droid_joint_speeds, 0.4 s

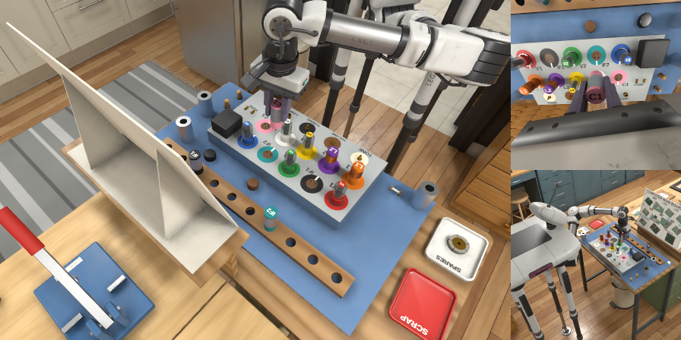R joints -54 108 75 108 68 98 112, 682 -26 1051, 0 0 -100, 17 -99 0, 28. Torso joints 613. Base. Camera 1123 299 1572, -45 -39 -80, -66 75 0

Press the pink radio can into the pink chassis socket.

[0.21, -0.05, 0.15, 0.39, 0.07, -0.25, -0.52, 1.00, 0.000, 0.000, 0.000, 0.000]
